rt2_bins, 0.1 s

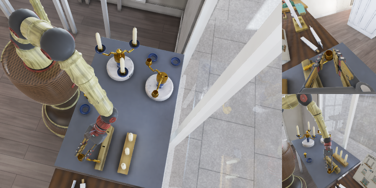R 477 -366 89, -25 -74 -63, -95 32 0, 31. Camera 762 -411 1247, -11 38 -92, 92 39 5

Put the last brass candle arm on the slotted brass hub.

0 128 128 128 128 128 128 223
